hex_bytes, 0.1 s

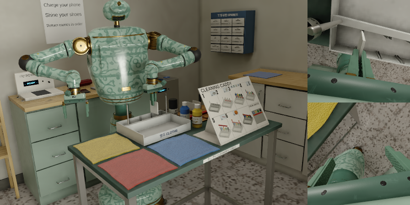R -455 496 1548, 2 99 -16, -100 0 -9, 110. L -24 481 1670, 1 100 -1, -80 0 -60, 4. Base. Camera 610, -1 27 96, 100 5 0

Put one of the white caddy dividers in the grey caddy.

8008008008008008000007FF7FF824800800800FF6800800800
